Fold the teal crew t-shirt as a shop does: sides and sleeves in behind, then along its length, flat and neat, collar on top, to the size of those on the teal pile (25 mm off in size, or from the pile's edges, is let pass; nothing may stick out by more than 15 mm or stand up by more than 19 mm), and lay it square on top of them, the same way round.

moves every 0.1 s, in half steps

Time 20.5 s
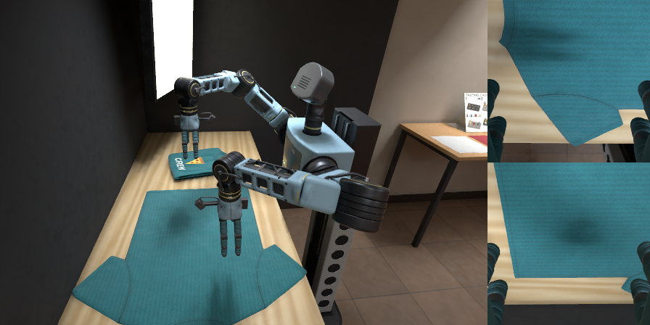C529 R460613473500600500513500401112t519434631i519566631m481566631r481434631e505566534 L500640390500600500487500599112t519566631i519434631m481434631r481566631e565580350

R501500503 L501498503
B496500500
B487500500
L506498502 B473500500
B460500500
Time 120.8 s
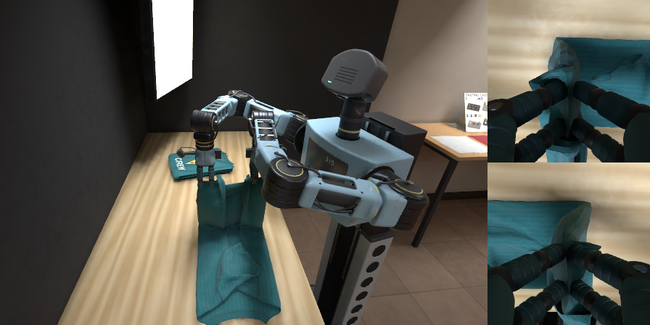C529 R477630443500600499486500599000t518491629i519506628m481508629r481491629e502581515 L523630449500600500513500401001t519510629i519492628m481492629r481509629e532585374

R499498519 L499498519 B502508500
R500498517 L500498517 B502507500
R500500517 L501500515 B501507500
R501500513 L501500513 B501506500
R503498510 L503498510 B501505500
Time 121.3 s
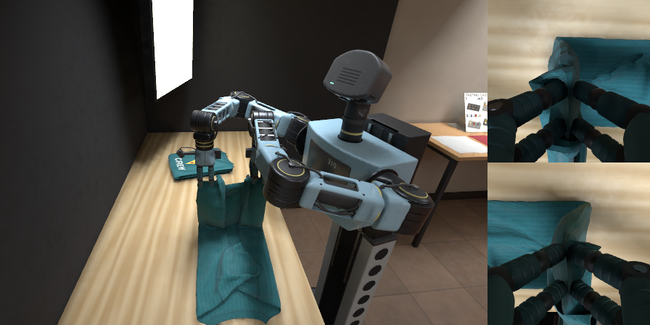C529 R477631443500600500486500599000t518491629i519506628m481508629r481491629e504582514 L522630449500600500513500401001t519510629i519492628m481492629r481509629e533584374

R502498507 L503498510 B501504500
R501498509 L502500507 B501503500
L502500507 B501503500
R503498503
R502498501
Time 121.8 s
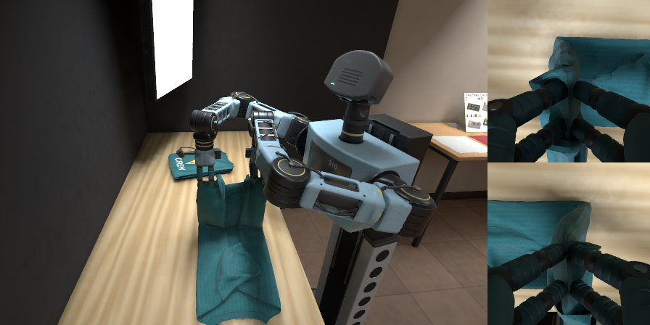C529 R476631443500600500486500599000t518491629i519506628m481508629r481491629e505582513 L522631449500600500513500401001t519510629i519492628m481492629r481509629e533584374

hold
hold
hold
L503498499
hold
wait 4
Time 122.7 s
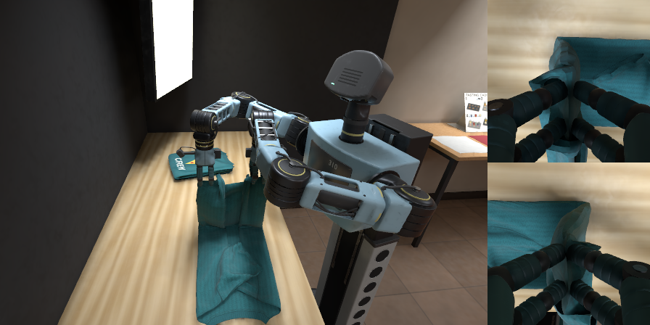C529 R476630443500600500486500599000t518491629i519506628m481508629r481491629e505582514 L522630449500600500513500401001t519510629i519492628m481492629r481509629e534584374

hold
R504500489 L504502489
R506504479 L504504478
R506506468 L506506468
R505508464 L505508464
R506508462 L507510460
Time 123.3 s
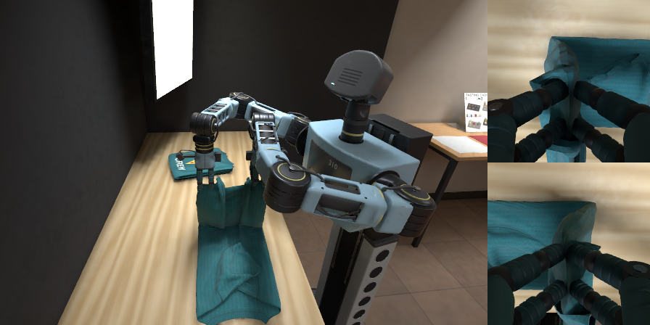C529 R477632439500600500486500599000t518491629i519506628m481508629r481491629e503582510 L523632445500600500513500401001t519510629i519492628m481492629r481509629e533585369

R506508462 L507510460
R507510460 L507512458
R508512456 L507514458
R508516456500500500500 L506516455
R509518454 L506516455
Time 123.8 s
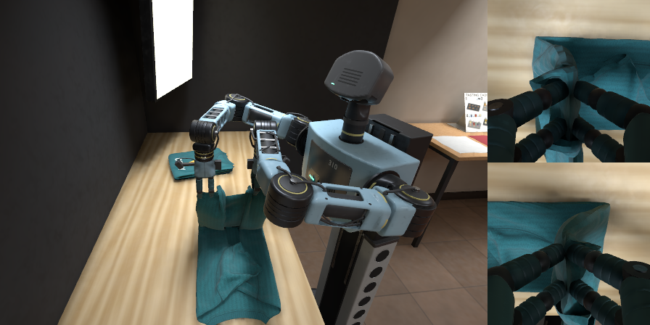C529 R478634430500600500486500599000t518491629i519506628m481508629r481491629e499582503 L524635436500600500513500401001t519510629i519492628m481492629r481509629e533587360

R509520454 L507520453
R508520452 L510522452
R508522450 L510524450
R508524450 L508524450
R508526450 L507526449
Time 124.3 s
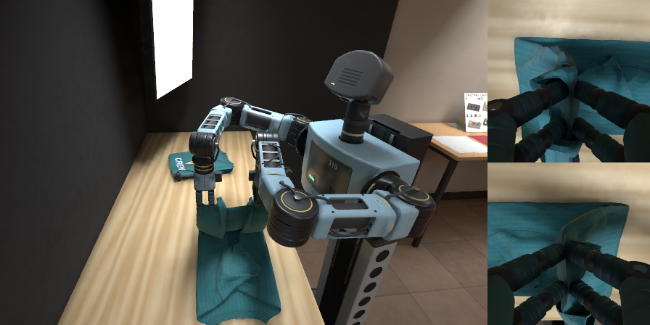C529 R479639419500600500486500599000t518491629i519506628m481508629r481491629e496583494 L525640426500600500513500401001t519510629i519492628m481492629r481509629e534591350

R508528450 L507528449
R508528450e491504452 L509530448e513510449
R509530448 L509530448
R509532448 L509532448
R509534448 L509534448
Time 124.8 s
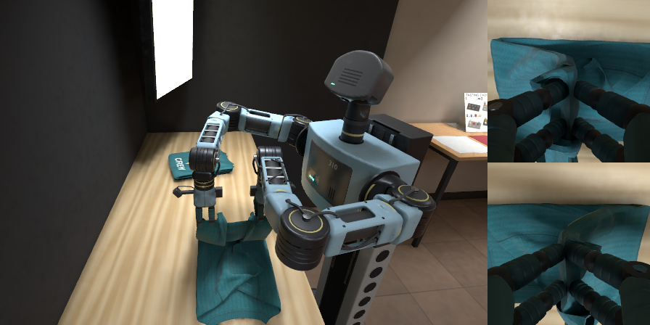C529 R480646408500600500486500599000t518491629i519506628m481508629r481491629e494585483 L526646414500600500513500401001t519510629i519492628m481492629r481509629e537593339

R508536450 L508536450
R508536452 L508538450
R508538452 L508538452
R508540452 L508540452
R509542454 L510540452
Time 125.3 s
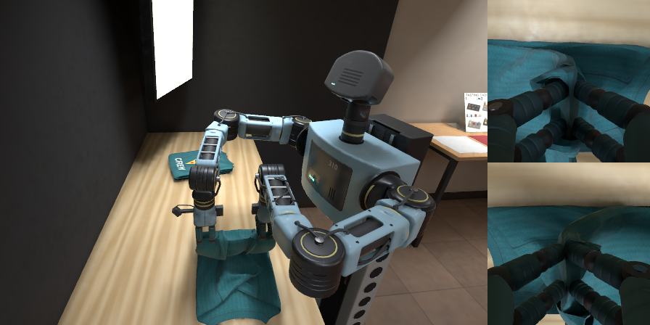C529 R482655397500600500486500599000t518491629i519506628m481508629r481491629e493589472 L528655403500600500513500401001t519510629i519492628m481492629r481509629e543598328

R509542454 L509542454
R508542456 L508542456
R507542458 L507542458
R507542460 L507542460
R506542462 L506542462
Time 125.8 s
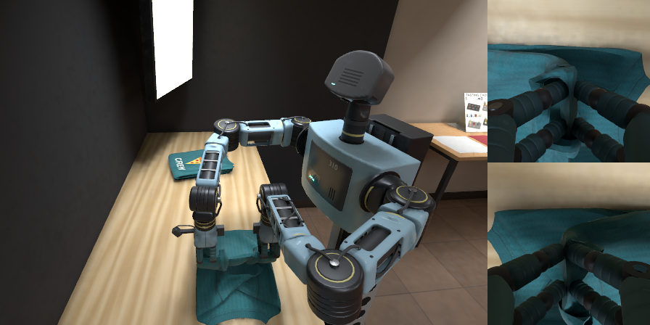C529 R483664387500600500486500599000t518491629i519506628m481508629r481491629e494594461 L529665393500600500513500401001t519510629i519492628m481492629r481509629e549602320

R505542464 L508542462
R506542466 L507542464
R506542468 L506542466
R507540471 L505542470e522510481
R506538472 L504540472e519506484
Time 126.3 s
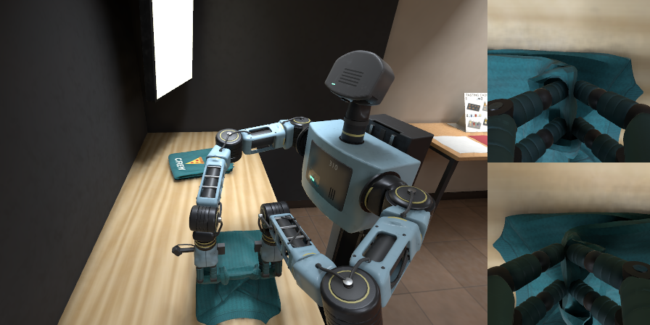C529 R484674379500600501486499599000t518491629i519506628m481508629r481491629e497600452 L530674385500600500513500401001t519510629i519492628m481492629r481509629e555605315

R505536474 L504536474
R504536478 L505534476
R503534480 L506534479
R505532482 L505532481
R504526484 L504526484
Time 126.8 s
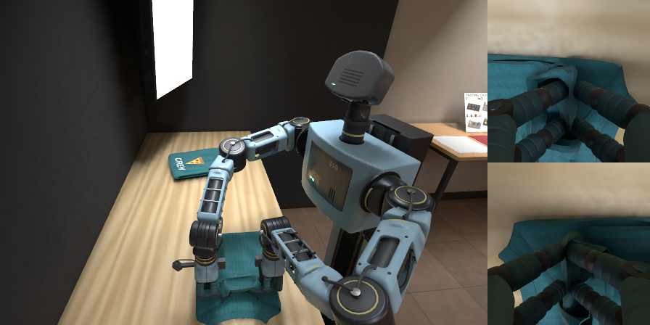C529 R485682374500600500486500599000t518491629i519506628m481508629r481491629e501605446 L531682380500600500513500401001t519510629i519492628m481492629r481509629e559607312

R504516491 L502516490
hold
R502500501 L502502501
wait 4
R501500503
R500500504
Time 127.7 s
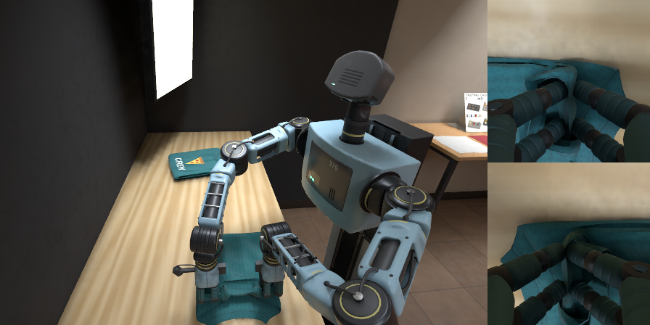C529 R485684372500600500486500599000t518491629i519506628m481508629r481491629e502607444 L531685378500600500513500401001t519510629i519492628m481492629r481509629e560608311

hold
hold
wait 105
R502502501 L502504501
R501506498 L500508500
R501510496 L501510498500498500500
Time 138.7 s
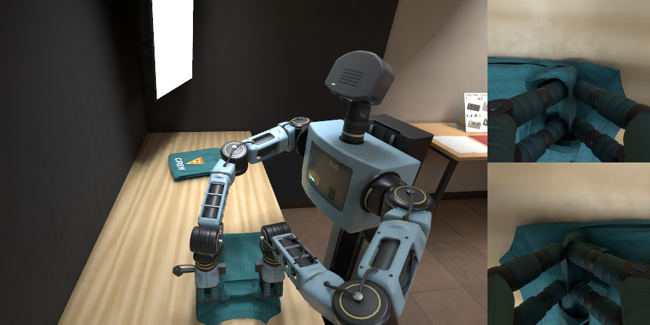C529 R485685372500600500486500599000t518491629i519506628m481508629r481491629e502607444 L531685378500600500513500401001t519510629i519492628m481492629r481509629e560608311

R501512496 L501510498
R503508499498500499500 L501508498
R503504499 L501506498498500499500t500492497i500511496m500512495r500488495
R500502500496500499500t500506498i500492497m500490496r500510496 L501502498496500499500t500494498i500508497m500509496r500491496
R500500500496500500500t500499500i500502501m500500499r500501500 Lt500495498i500506498m500507497r500493497
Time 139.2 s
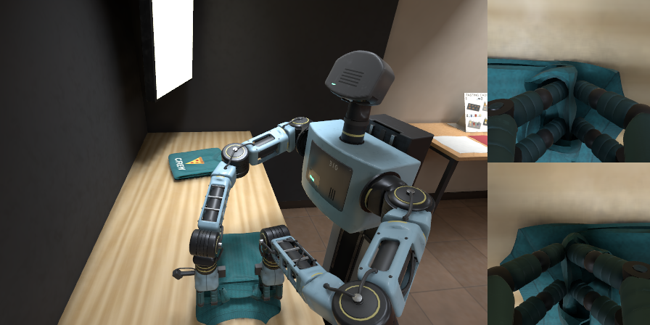C529 R485687371500600499486501599000t518490629i519507628m481508629r481491629e503608443 L531687377500600499514499401001t519510630i519492629m481492629r481509629e560609311

R500500500496500500500t500495502i500508503m500507502r500494502 L502500501496500500500t500497499i500503499m500504498r500496498
R503500499496500500500t500492502i500511503m500510502r500491502 L503502499496500500500t500503500i500496501m500496500r500503500
R504500495t500493501i500512502m500511502r500490501 L502502494494500500500t500507501i500491502m500492502r500508502
R503500493496500499500t500494500 L503500493t500509501i500488502m500489502r500510501
R504500491496500500500 L502500490496500499500i500490502r500508502
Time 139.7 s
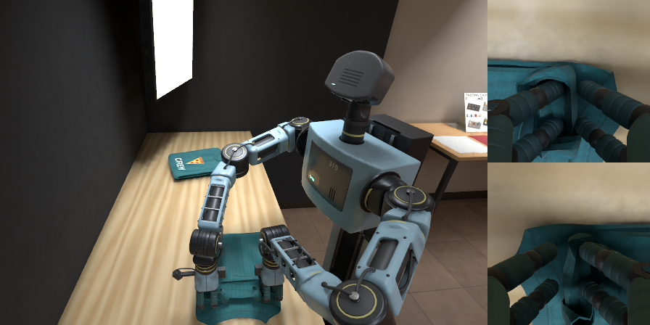C529 R485687370501600496487504599019t518482631i519518631m481518631r481482631e502609443 L531687376501600496514496401014t519516630i519486630m481486630r481515630e559609312

R504500489494500500500t500496500i500505500m500505500r500497500 L502500488496500499500t500505501i500493501m500493501r500507501
R504500489m500504500 L502500488496500500500r500504500
R502500488496500499500t500497500i500504500m500504500r500497500 L504500489496500500500t500504500i500496500m500495500r500504500
R502500488496500499500t500498500i500502500r500497500 L504500489496500500500m500496500
R502500488494500500500m500501500 L503500486494500500500t500502500
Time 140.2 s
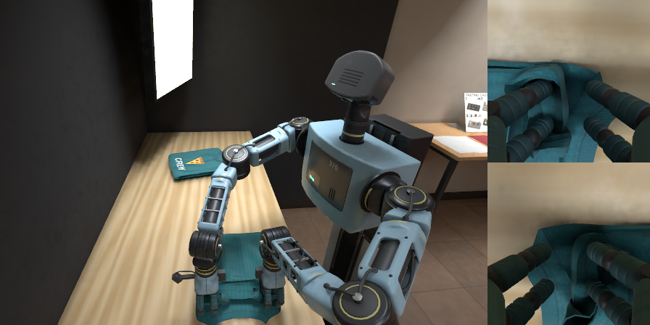C529 R485687367501600493487507599029t518478631i519523631m481523631r481478631e504610442 L532688373501600493514493401028t519523631i519478631m481478631r481522631e561609311

R503500486 L502500484m500498500
R505500482496500500500 L503498482494500498500
R506498479496500500500 L504498478
R506498479496500500500 L506498479496500499500
R506498479494500500500i500499500 L506500479496500500500m500501500
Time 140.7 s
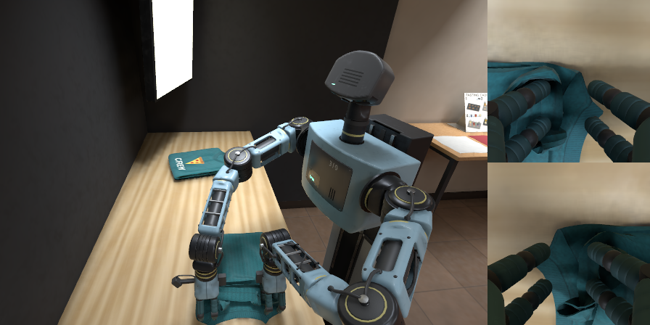C529 R486688363501599490487510599030t518477631i519524631m481524631r481477631e505610439 L532687369502599490514490401030t519523631i519477631m481476631r481523631e562608309

R503498480t500499500i500499500 L504500478496500500500r500501500
R503498480i500499500 L503500480496500500500
R504498478496500500500i500501500 L503498480496500500500
R505498481496500500500i500501500 L506498479494500500500i500499500
R505498481494500500500 L506498479
